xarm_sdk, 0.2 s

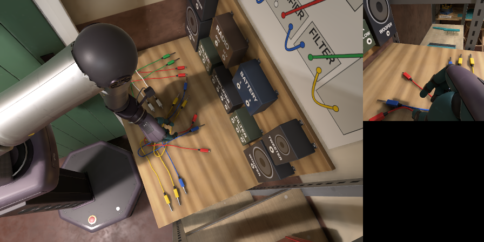R 491 -23 81, 64 -1 -77, -2 -100 0, 12, tips 15 28 124, 15 66 125, 7 43 75, -10 40 66, -21 39 59. Base. Camera 404 -233 892, 15 27 -95, 92 -38 4
arm.set_servo_cartesian([491.1, -23.5, 81.4, -179.9, -40.0, -1.1])
arm.set_gripper_position(104)
arm.move_thumb(15.2, 27.8, 124.4)
arm.move_index(15.1, 66.0, 125.5)
arm.move_middle(6.7, 43.0, 74.6)
arm.move_ring(-9.8, 40.3, 66.3)
arm.move_little(-21.0, 39.3, 59.3)
base.move(0.0, 0.0, 0.0)

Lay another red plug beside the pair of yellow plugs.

arm.set_servo_cartesian([495.2, -63.5, 81.8, -180.0, -40.0, -13.0])
arm.set_gripper_position(103)
arm.move_thumb(15.1, 27.9, 124.4)
arm.move_index(14.7, 66.6, 124.9)
arm.move_middle(6.6, 43.1, 74.7)
arm.move_ring(-9.8, 40.0, 66.6)
arm.move_little(-21.5, 39.3, 59.7)
base.move(0.0, 0.1, 0.0)
